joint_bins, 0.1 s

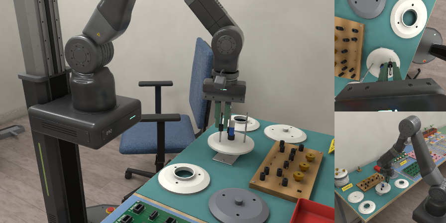R joints -11 39 99 0 42 86, 502 17 109, 0 0 -100, -97 -26 0, 11. Torso joints 509. Base. Camera 745 -754 480, -44 81 -39, 88 47 0

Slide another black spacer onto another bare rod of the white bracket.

128 133 129 128 122 128 21 128 128 128 128
